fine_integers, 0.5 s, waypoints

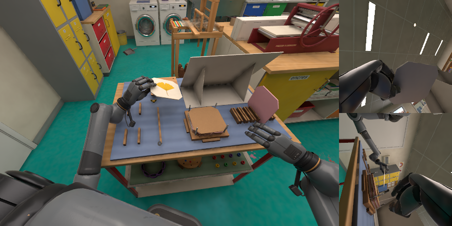R 467 -195 107, 73 52 -44, -14 74 65, 16, tips 17 30 123, 25 63 125, 6 63 124, -14 63 121. L 567 244 163, 88 -47 -10, 2 26 -97, 0, tips 17 -40 123, 24 -55 124, 6 -54 124, -13 -52 121. Base. Head 17 48. Camera 125 23 518, 64 20 -74, 30 -95 0
46748,-19497,10708,2072,21413,8842,1622,1663,3036,12345,2497,6320,12475,560,6297,12444,-1402,6310,12105,56716,24410,16284,-7613,17094,-13332,0,1667,-4034,12289,2419,-5477,12425,560,-5422,12376,-1304,-5219,12061,0,0,0,3037,8392

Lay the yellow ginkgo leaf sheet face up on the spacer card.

53180,-30064,10462,-2562,19723,4525,1678,1664,3045,12320,2535,6367,12477,560,6304,12441,-1430,6326,12112,50769,6510,17413,-7546,17091,-13421,0,2182,-7477,10409,2218,-3369,11342,560,-4494,11916,-1210,-4698,11819,7,0,4,3036,8392
